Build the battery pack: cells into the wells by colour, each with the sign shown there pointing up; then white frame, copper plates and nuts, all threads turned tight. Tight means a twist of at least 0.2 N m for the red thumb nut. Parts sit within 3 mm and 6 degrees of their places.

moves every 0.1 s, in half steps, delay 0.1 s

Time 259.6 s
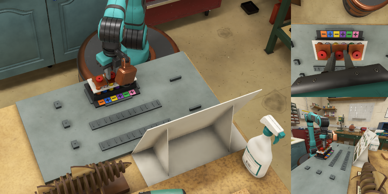C550 R481827555500600500584500554025

R501498502500646500500
R501498502500646500500
R501498502500646500500
R501498502498646500500
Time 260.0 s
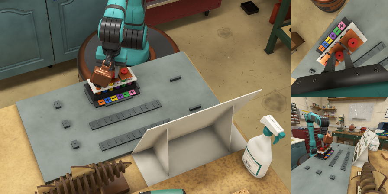C550 R481827555500600500597500476025

R501498502498646500500
R501500502498646500500
R501500502500646500500
R501500502500648500500
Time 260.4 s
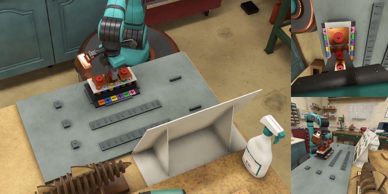C550 R481827555500600500549500413025

R501500502500648500500
R501500502500646500500
R501500502500646500500
R501500502500646500500
